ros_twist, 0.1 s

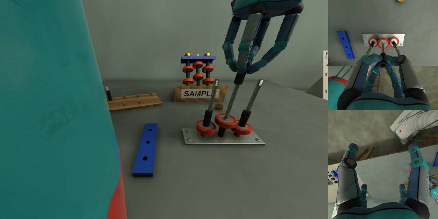R 447 -184 368, 0 0 -100, 0 100 0, 126, tips 0 -73 123, 72 0 123, 0 72 123, -72 0 123. L 371 185 182, -1 0 -100, 98 22 -1, 9, tips 0 11 123, 12 0 123, 0 -11 123, -11 0 123. Base. Head 58 30. Camera 125 77 215, 46 74 -50, 85 -53 0

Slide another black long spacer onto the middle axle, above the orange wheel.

right_twist: {linear: {x: 0.000, y: 0.000, z: 0.000}, angular: {x: 0.00, y: 0.00, z: 0.00}}
right_gripper: {position: 0.126}
right_thumb: {thumb_x: 0.000, thumb_y: 0.000, thumb_z: 0.000}
right_index: {index_x: 0.000, index_y: 0.000, index_z: 0.000}
right_middle: {middle_x: 0.000, middle_y: 0.000, middle_z: 0.000}
right_ring: {ring_x: 0.000, ring_y: 0.000, ring_z: 0.000}
left_twist: {linear: {x: -0.001, y: 0.005, z: -0.036}, angular: {x: 0.00, y: 0.00, z: 0.00}}
left_gripper: {position: 0.000}
left_thumb: {thumb_x: 0.000, thumb_y: 0.000, thumb_z: 0.000}
left_index: {index_x: 0.000, index_y: 0.000, index_z: 0.000}
left_middle: {middle_x: 0.000, middle_y: 0.000, middle_z: 0.000}
left_ring: {ring_x: 0.000, ring_y: 0.000, ring_z: 0.000}
cmd_vel: {linear: {x: 0.000, y: 0.000}, angular: {z: 0.00}}
head: {pan: 0.00, tilt: 0.00}
